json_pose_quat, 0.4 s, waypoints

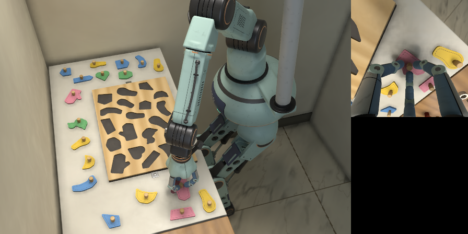R 315 369 31, -1 0 -100, -7 100 0, 22, tips 0 -22 146, 15 9 146, -15 9 146. Base. Camera 516 1021 1103, -18 -65 -74, -96 27 0
{"arm": {"position": [0.315, 0.369, 0.031], "rotation": [0.004, 0.037, -0.999, 0.002], "gripper": 0.022, "thumb": [0.000, -0.022, 0.146], "index": [0.015, 0.009, 0.146], "middle": [-0.015, 0.009, 0.146]}, "base": [0.000, 0.000, 0.000]}

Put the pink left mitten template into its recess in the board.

{"arm": {"position": [0.316, 0.370, 0.023], "rotation": [0.003, 0.037, -0.999, 0.002], "gripper": 0.008, "thumb": [0.000, -0.014, 0.146], "index": [0.009, 0.006, 0.146], "middle": [-0.009, 0.005, 0.146]}}
